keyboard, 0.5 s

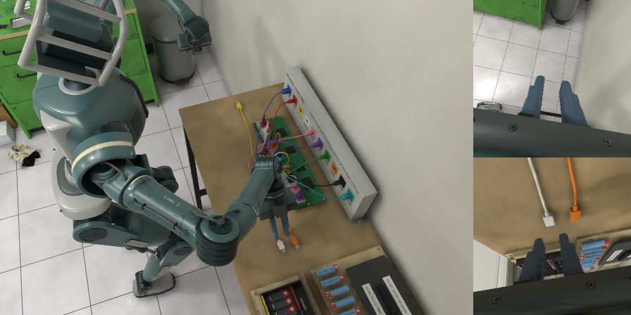R 126 1050 460, 20 82 -54, 94 0 35, 22. L -161 954 1133, -19 82 54, 94 0 33, 23. Base. Camera 1112, 0 82 57, 100 0 0

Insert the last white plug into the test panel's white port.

R> d1 f15 s4 e1
